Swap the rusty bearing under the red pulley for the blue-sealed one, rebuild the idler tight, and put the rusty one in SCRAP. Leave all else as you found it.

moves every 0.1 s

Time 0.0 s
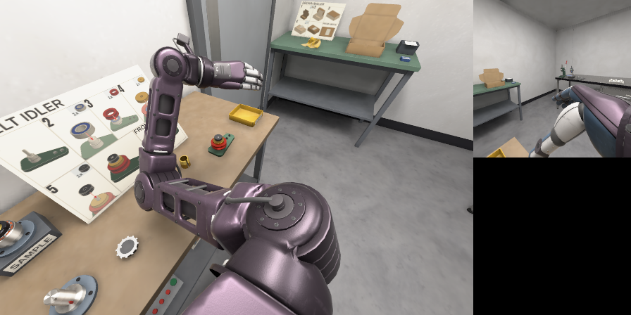C549 R503556366536565567593469481081t513490603i518589604m503590605r489590602l476588586e454589300

R500499499
B497497498
B490489494
B481479488
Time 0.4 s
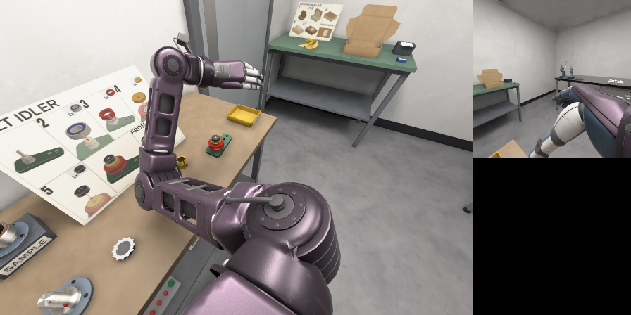C549 R503556366536565567593468481081t513490603i518589604m503590605r489590602l476588586e454589300

B472469482
B465462477
B460457474
R501500499 B458455473
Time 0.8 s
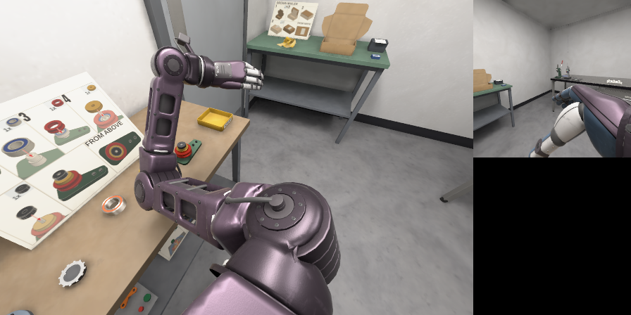C549 R503556366536565567593469481081t513490603i518589604m503590605r489590602l476588586e451589298

B459456474
B464461476
B470467480
B478476485
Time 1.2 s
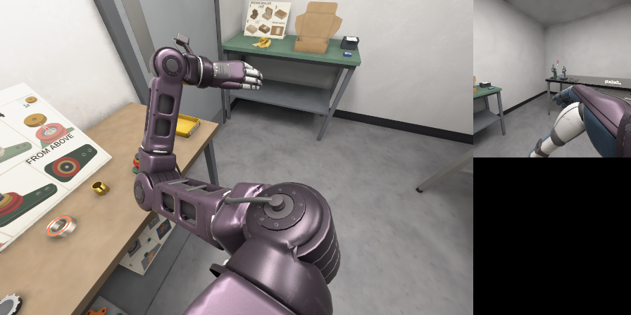C549 R503556366535565567593469481081t513490603i518589604m503590605r489590602l476588586e451589298

B487487492
hold
hold
hold
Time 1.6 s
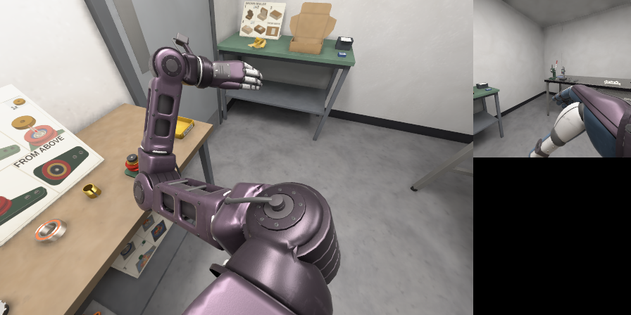C549 R503556366536565567593469481081t513490603i518589604m503590605r489590602l476588586e454589300

hold
hold
hold
hold
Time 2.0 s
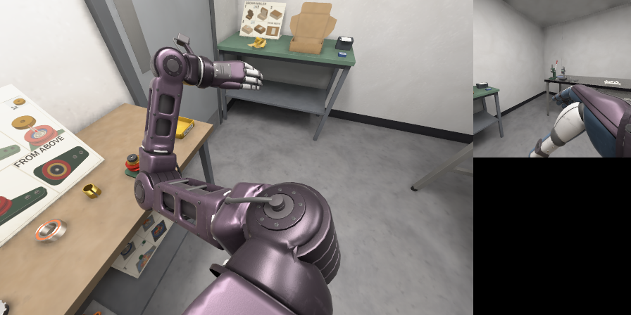C549 R503556366536565567593469481081t513490603i518589604m503590605r489590602l476588586e454589300

hold
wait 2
Ri499500500m500496500r500499500
Ri498500500m500476497r500485501l500495502
Ri496500500m501455480r501459492l503472506
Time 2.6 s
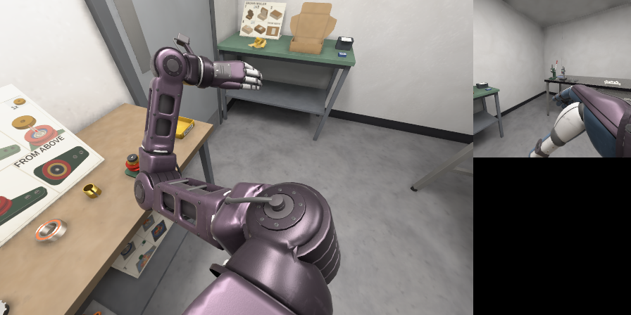C549 R503556366536565567593469481081t513490603i517589604m503582605r489586603l476587586e454589300

Ri496500500m502455466r502447467l506450491
Rm501472462r502462457l506452467
Rr501484466l501473462
Rl501494475
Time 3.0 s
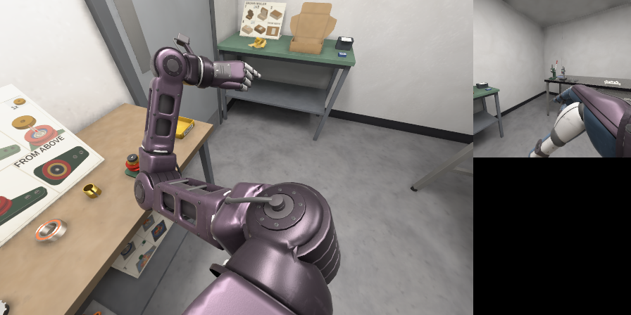C549 R503556366536565567593469481061t513490603i513588604m505538569r491534567l481533569e454589300

Rm500499497r500499494l501500491
Rt500504501i500496501r500500495l501501495
R496501499505497498500t500512501i500488501e505512497
R491503499510494495500t500513501i500488501l500501498e512525495
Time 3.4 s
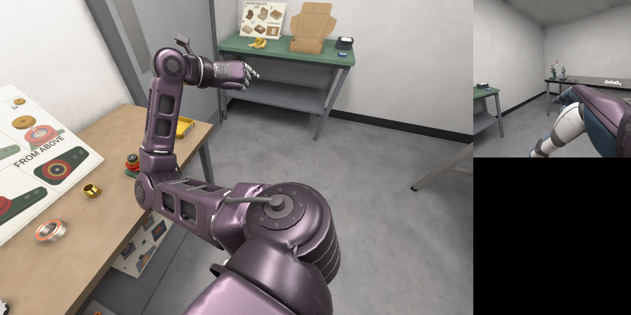C549 R503556366535563569593468481053t513494604i513582606m505536563r491533556l482533550e455590300

R487505500514492493500t500512500i500491499e521537494
R485505501516491492500t500511500i500493500m500500499e524539493
R483506502516490493500t500503500i500499500e523536489
R482507501516488493500
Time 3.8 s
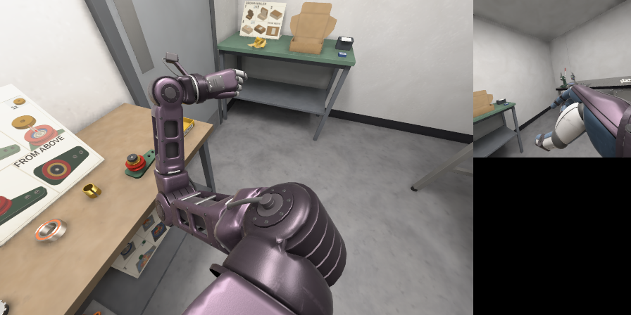C549 R497558368532545584591462485033t513508605i513571606m505536562r491533555l482533550e463604296

R482506501516488493500
R483507501516488493500
R483506501515487493500
R483507500514486493500
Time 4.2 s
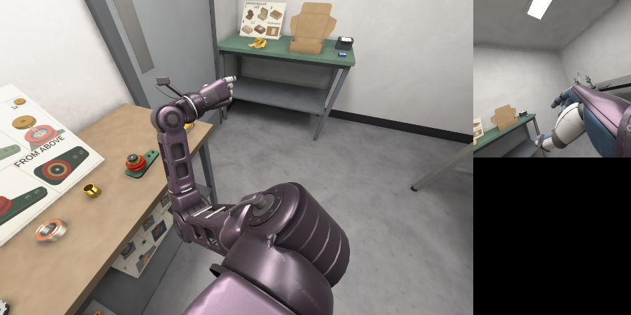C549 R489560369520523595589456492036t513506605i513573606m505536562r491533555l482533550e472616291

R483506500514485492500e539525497
R483507500514485492500e546524503
R483507500512485493500e547519506
R483507500511484493500e542515503
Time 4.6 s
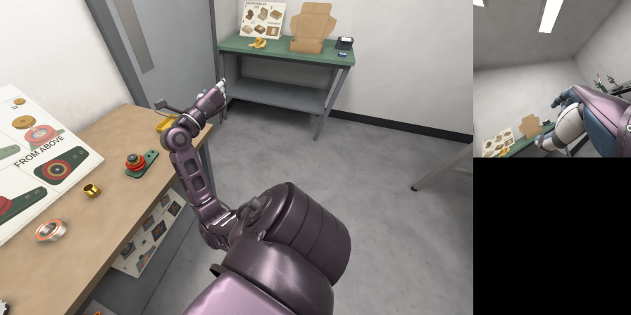C549 R482562370502504600585448501036t513506605i513573606m505536562r491533555l482533550e488625290

R482506499511484493500e538512501
R482506499511484492500
R483507499510483492500
R483507499509482492500
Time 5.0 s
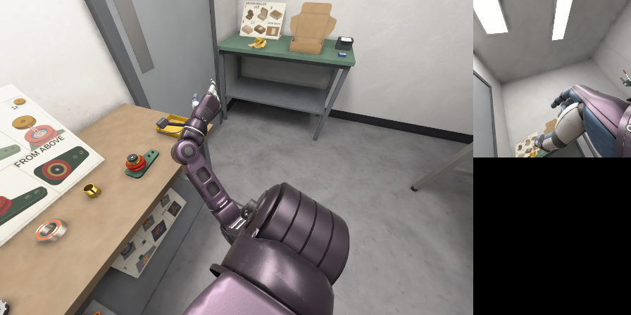C549 R474564370479491597578438511036t513506605i513573606m505536562r491533555l482533550e502629291

R483507499508482493500
R482506499508482493500
R482506499507481493500
R483506498506481493500
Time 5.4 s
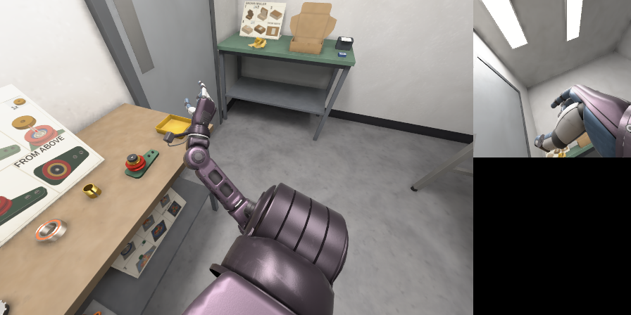C549 R467567370458485589569430520036t513506605i513573606m505536562r491533555l482533550e515629293

R483507498505481492500
R482507498504481492500
R482507499503481492500
R482507499503481492500
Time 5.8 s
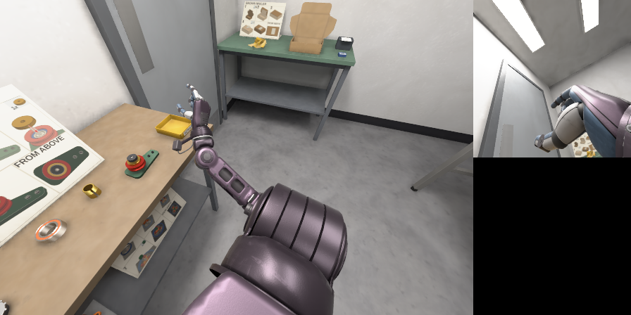C549 R459570369432486572552422533036t513506605i513573606m505536562r491533555l482533550e525626297

R483506498502481492500
R483506498501481491500
R483506498501481491500
R482506499501481490500
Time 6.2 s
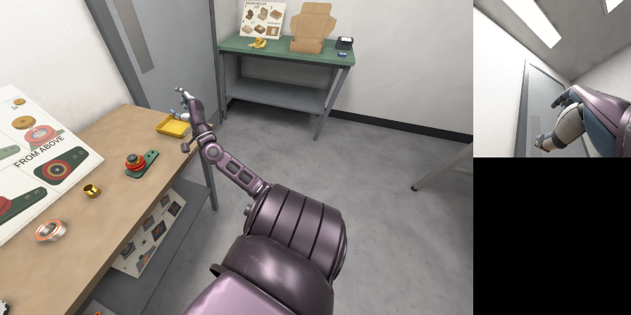C549 R451573368415493552533416543036t513506605i513573606m505536562r491533555l482533550e533621303

R482506499500482489500
R483505498500483488500
R486505498500486488500
R487503499500488489500e502489512
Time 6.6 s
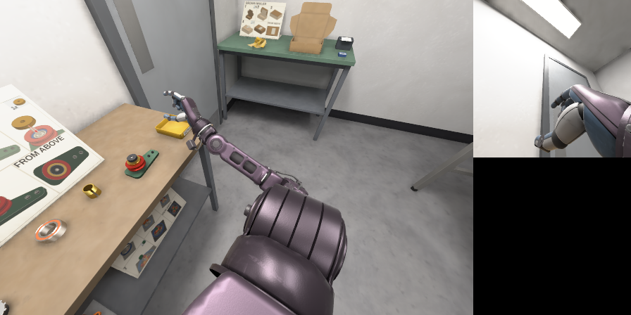C549 R444576367405507531509413548036t513506605i513573606m505536562r491533555l482533550e537615310

R488503499500489490500e475514493
R488503498500488489500e471516491
R487504497501488486500e485501504
R490503497503489483500e507481520
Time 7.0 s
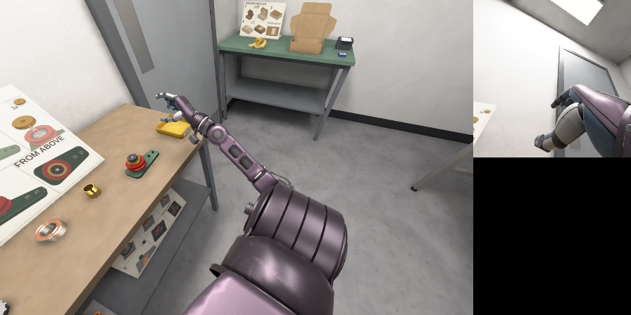C549 R440578366404522516488413547036t513506605i513573606m505536562r491533555l482533550e531617310

R495503497505492482500e516475524
R497503497506493481500e517472524
R496502496506493481500
R495501496506493481500
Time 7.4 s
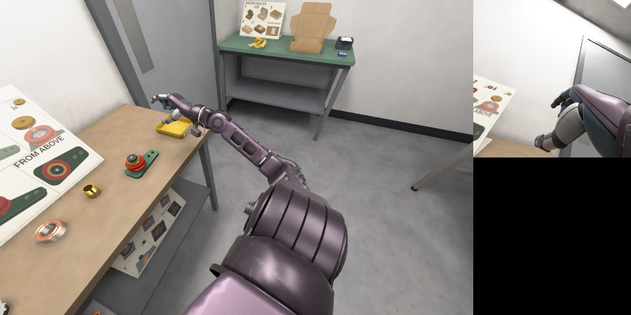C549 R438580365411544508462416538036t513506605i513573606m505536562r491533555l482533550e536607319

R495502496506493481500
R495502497506493481500
R495502497506492481500
R494501496506492481500
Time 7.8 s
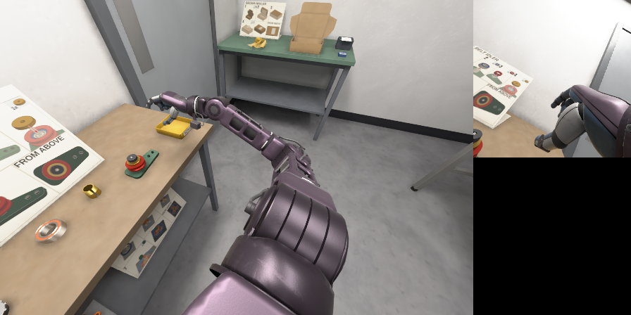C549 R436582364422563505441425529036t513506605i513573606m505536562r491533555l482533550e537595327

R495502496505493482500
R495503496499495485500
R495504496493497490500
R495502497493499495500
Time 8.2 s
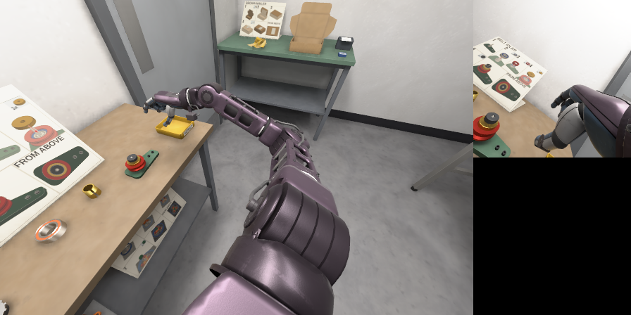C549 R435584363439579498422441522036t513506605i513573606m505536562r491533555l482533550e535587332

hold
hold
R500499499500500500500
hold
R499501498496500499500
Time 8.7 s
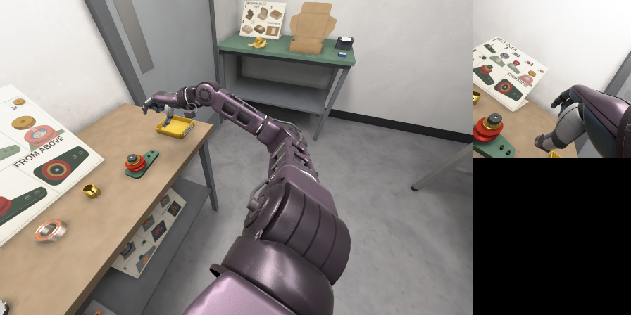C549 R434584362441580496421443524036t513506605i513573606m505536562r491533555l482533550e534587333

R496503497489500498500
R493505496483500497500
R492506496480501497500
R493506496479501497500
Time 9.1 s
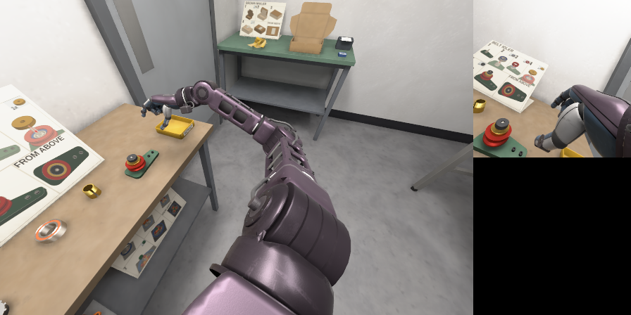C549 R432586361443580480420451534036t513506605i513573606m505536562r491533555l482533550e530587333

R493506496480501496500
R493505496480501495500
R492506496480501495500
R492506496480501495500
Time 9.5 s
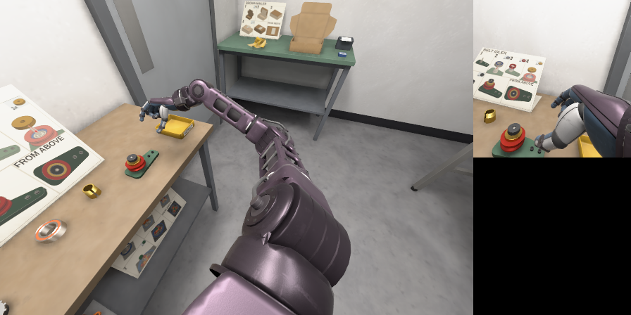C549 R430588359447574459418468547036t513506605i513573606m505536562r491533555l482533550e525588334

R492506496480500494500
R493506496480500494500
R493506496481501494500
R494505496483501494500
